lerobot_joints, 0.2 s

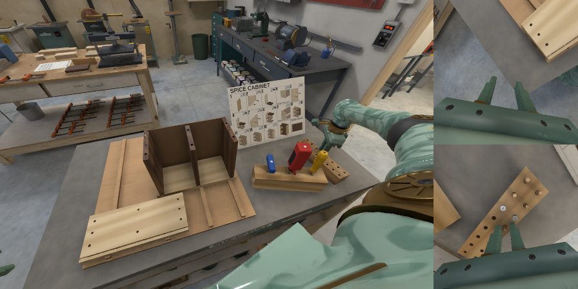R joints 40 74 -59 42 119 -79 -61, 310 -720 922, 0 0 -100, 72 -70 0, 18. L joints 27 70 -38 121 77 -86 3, 428 359 1011, 40 0 -92, -84 -41 -36, 40. Torso joints 438. Base. Head -30 45. Camera 106 -41 1478, 61 -35 -71, -50 -87 0
{"right_j1.pos": 40.0, "right_j2.pos": 74.3, "right_j3.pos": -58.7, "right_j4.pos": 42.3, "right_j5.pos": 119.0, "right_j6.pos": -79.0, "right_j7.pos": -60.6, "right_grip.pos": 16, "left_j1.pos": 27.5, "left_j2.pos": 70.0, "left_j3.pos": -37.7, "left_j4.pos": 120.9, "left_j5.pos": 77.3, "left_j6.pos": -85.9, "left_j7.pos": 3.3, "left_grip.pos": 36, "t1.pos": 437.8, "forward.pos": 0.0, "left.pos": 0.0, "turn_left.pos": 0.0, "pan.pos": -30.1, "tilt.pos": 45.0}

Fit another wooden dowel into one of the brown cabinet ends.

{"right_j1.pos": 40.0, "right_j2.pos": 74.2, "right_j3.pos": -58.7, "right_j4.pos": 42.1, "right_j5.pos": 119.0, "right_j6.pos": -79.1, "right_j7.pos": -60.7, "right_grip.pos": 0, "left_j1.pos": 27.5, "left_j2.pos": 70.0, "left_j3.pos": -37.7, "left_j4.pos": 120.9, "left_j5.pos": 77.3, "left_j6.pos": -85.9, "left_j7.pos": 3.3, "left_grip.pos": 36, "t1.pos": 437.8, "forward.pos": 0.0, "left.pos": 0.0, "turn_left.pos": 0.0, "pan.pos": -29.9, "tilt.pos": 45.0}
